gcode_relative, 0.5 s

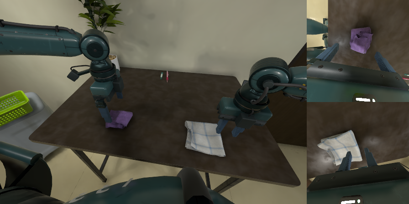R 393 -155 812, 0 1 -100, 2 -100 -1, 39. L 374 235 846, -1 -1 -100, 99 15 -1, 110. Base. Camera 110 21 1156, 71 19 -68, 26 -97 0

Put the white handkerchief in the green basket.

T1 G91 G1 X-1.1 Y3.4 Z-23.8 A2.7 B0.0 C2.7 S39.3
T2 G91 G1 X5.0 Y6.6 Z-37.0 A0.0 B0.0 C4.3 S110.0
